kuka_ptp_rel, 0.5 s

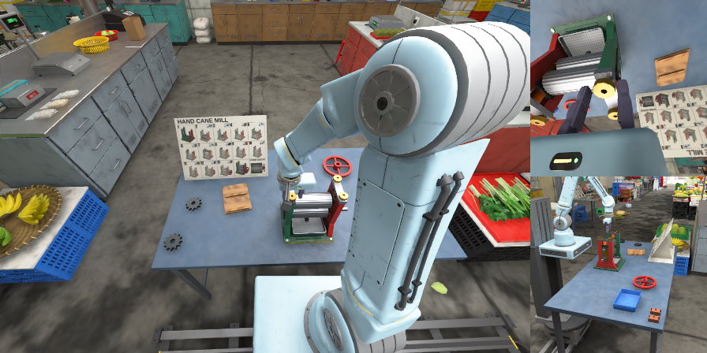R joints -15 14 5 132 -13 39 7, 389 116 252, 1 0 -100, -8 100 0, 40. Torso joints 595. Base. Head 0 49. Camera 18 184 779, 65 0 -76, 0 -100 0

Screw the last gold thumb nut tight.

PTP_REL {A1 11.69, A2 -1.26, A3 11.78, A4 2.83, A5 -3.53, A6 -1.03, A7 -53.40}
